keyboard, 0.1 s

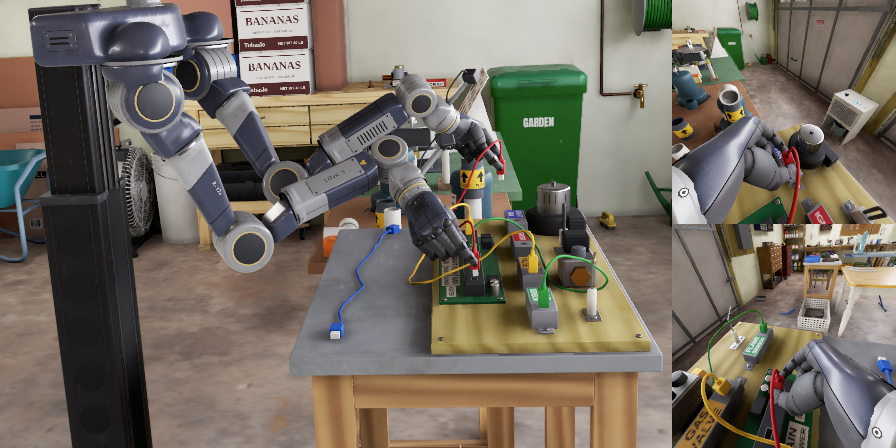R 203 472 1605, 62 78 -9, -13 -2 -99, 7, tips 15 30 124, 16 60 125, 7 45 62, -10 43 56, -22 42 51. L 309 382 1962, 59 78 -19, -31 0 -95, 7, tips 15 -32 124, 15 -63 125, 6 -45 62, -10 -43 56, -22 -42 51. Base. Camera 556, -1 24 97, 100 5 0

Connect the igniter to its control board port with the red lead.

R> f1 e1 x7 L> x7
